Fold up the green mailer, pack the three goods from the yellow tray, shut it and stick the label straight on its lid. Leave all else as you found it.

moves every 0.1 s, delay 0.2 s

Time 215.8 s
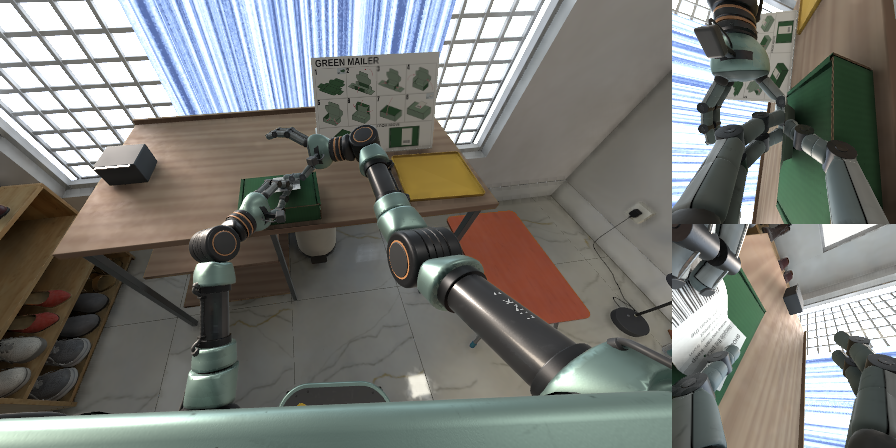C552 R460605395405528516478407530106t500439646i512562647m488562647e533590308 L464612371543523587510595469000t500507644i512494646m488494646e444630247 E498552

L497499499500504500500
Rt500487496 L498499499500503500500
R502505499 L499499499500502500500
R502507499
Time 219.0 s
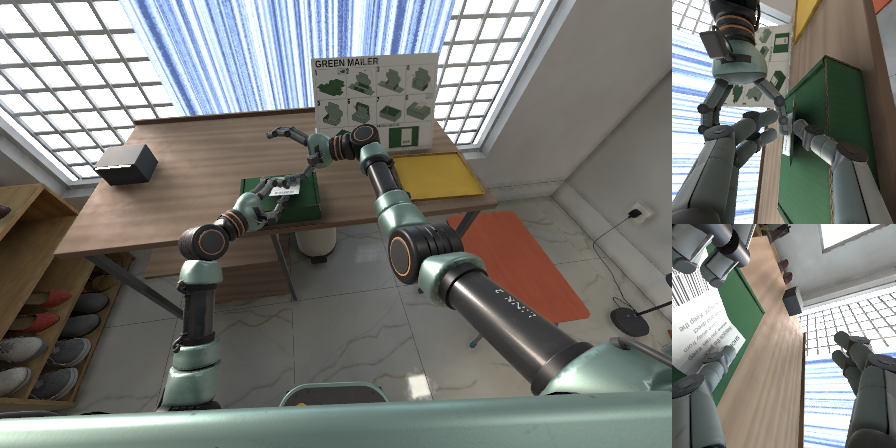C552 R460604395405527515478407530109t500437645i512562647m488562647e534589310 L463612369551523583507595469016t500518646i512485646m488485646e435630249 E498552

L501499486499507500500
L501495488497508499500t500499500
L501492491496508498500
L501490494495507497500
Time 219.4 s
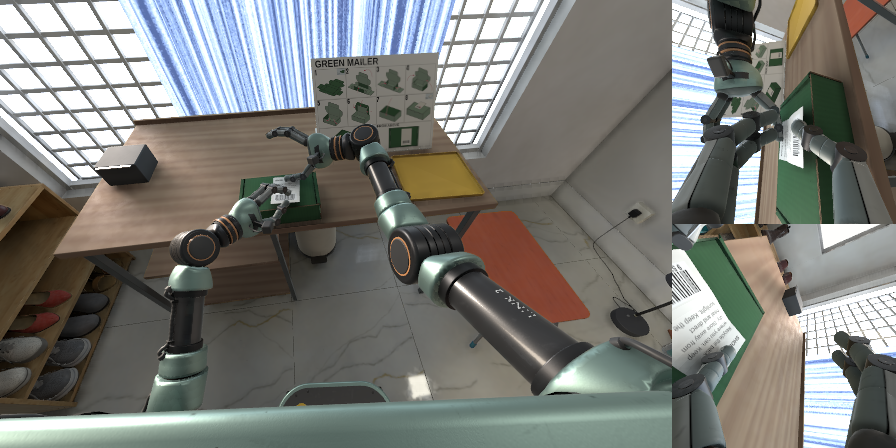C552 R460604396405527515478407530109t500436645i512562647m488562647e534589310 L464611363559525577503594467014t500516645i512485646m488485646e429630246 E498552

Rt500475491 L500491496495506497500
hold
hold
hold
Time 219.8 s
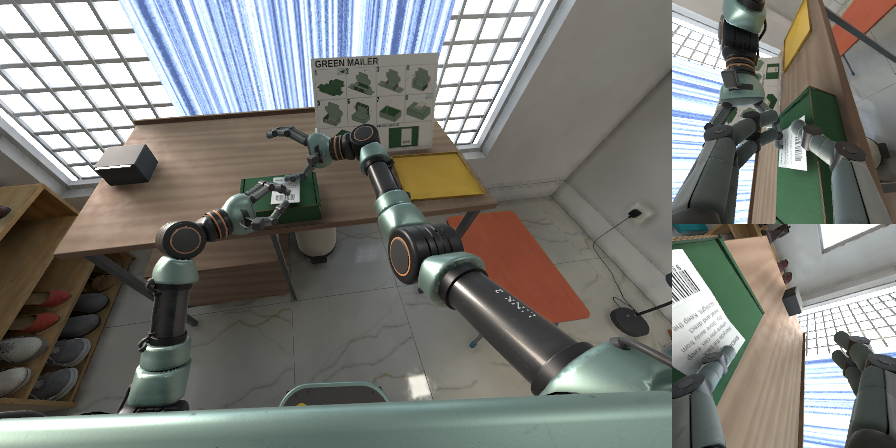C552 R460604396405527515478407530109t500436645i512562647m488562647e534589310 L464608360566527570503592461014t500516646i512485646m488485646e421629249 E498552

L500500501
hold
hold
L500501502
L500501503
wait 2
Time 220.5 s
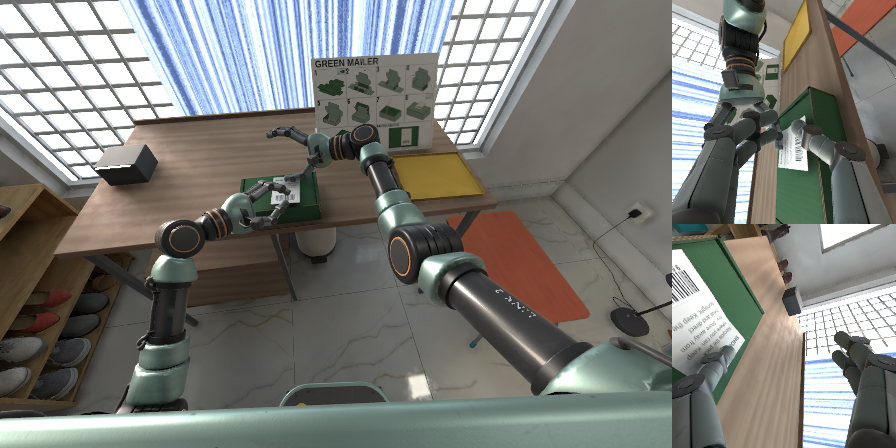C552 R460604396405527515478407530109t500436646i512562647m488562647e534589310 L464608360567527569503592461014t500516646i512485646m488485646e421628250 E498552

L499500504499502504500
Rt500475490 L499500507497504509500
L500500512495506516500
L500501515494507521500
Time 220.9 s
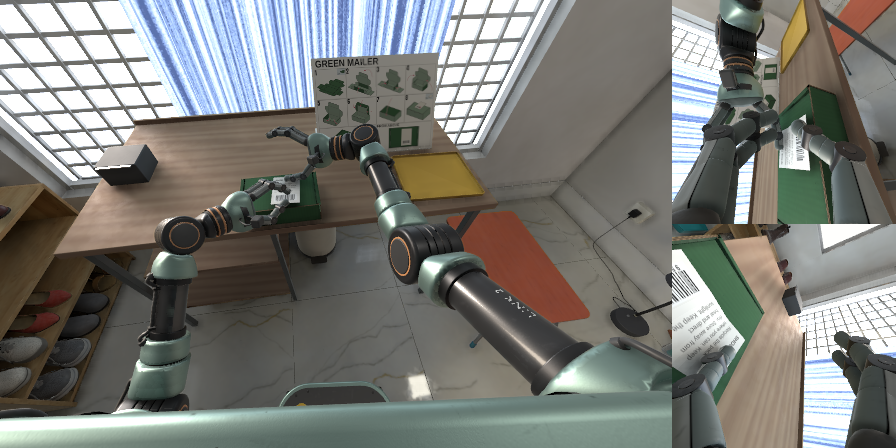C552 R460604396405527515478407530109t500436646i512562647m488562647e534589310 L464608362567530568499592460014t500516646i512485646m488485646e421628251 E498552

L499500518494508524500
R501514499 L499501520494509524500
L497502523495507519500
Rt500476491 L495505525496504513500
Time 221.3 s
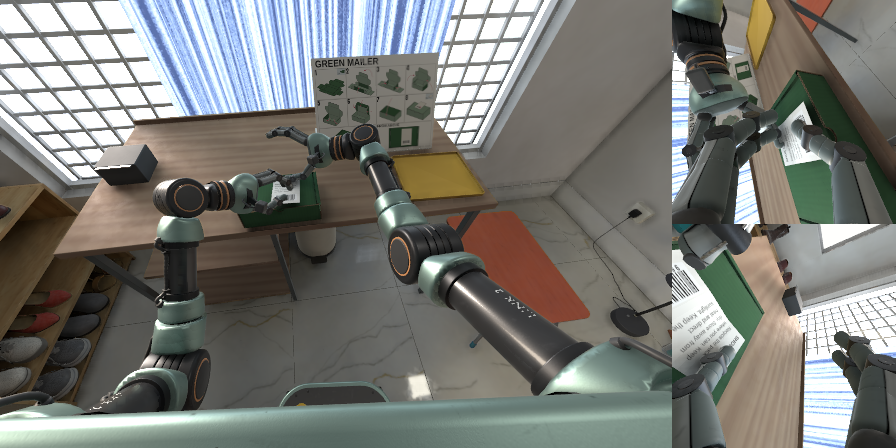C552 R460604396405527515478407530109t500436645i512562647m488562647e534589310 L464609368560555558467583455014t500516646i512485646m488485646e427625268 E498552

L494508525498502507500
L494510523
L494511517
L496511509
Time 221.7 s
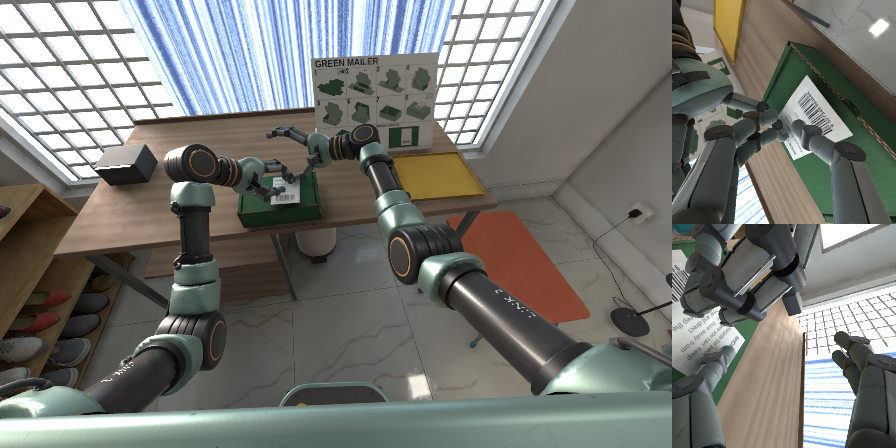C552 R460604395405527515478407530109t500436645i512562647m488562647e533589309 L462611378554567551451574454014t500516646i512485646m488485646e432618282 E498552

L498510502
Rt500477491 L499508496
L499506489
L499506483
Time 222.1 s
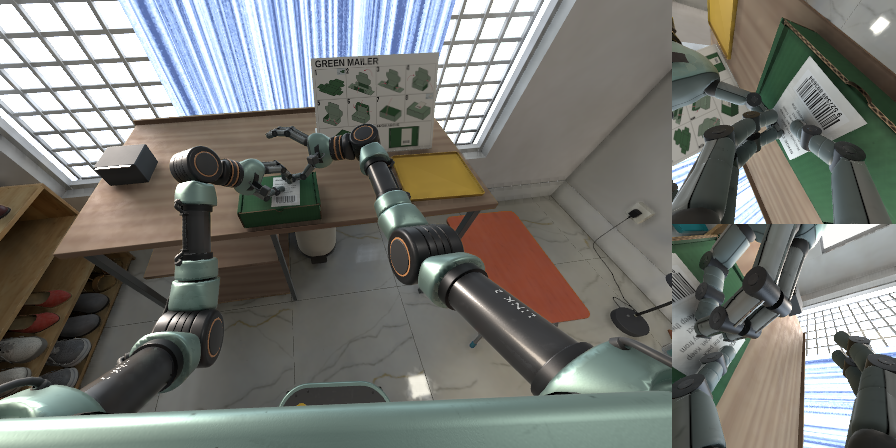C552 R460604395405527515478407530109t500436645i512562647m488562647e534589309 L461616381554567552451575454013t500515645i512485646m488485646e431617283 E498552

L499505482t500505501
L499505483t500506502
Rt500477492 L500504487t500507502
L500504491t500508503
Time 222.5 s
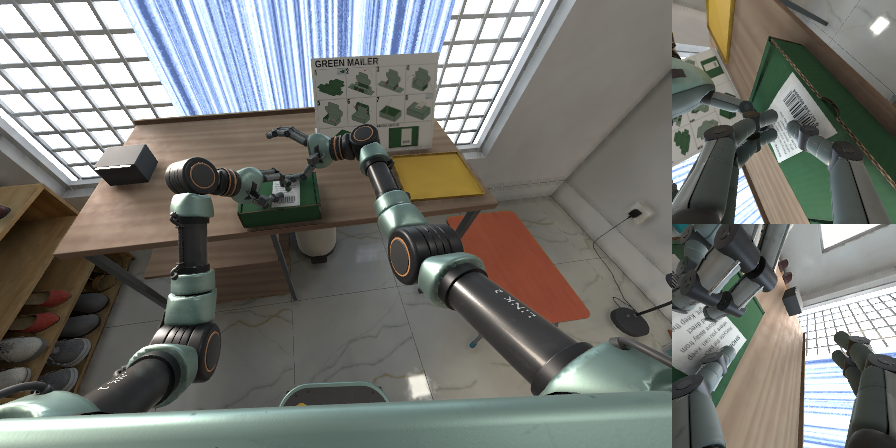C552 R460604395405527515478407530109t500437645i512562647m488562647e534589309 L460617374554566552451575455010t500512644i512485646m488485646e430620278 E498552

Lt500509503
Lt500510503
Lt500511503
Lt500511504
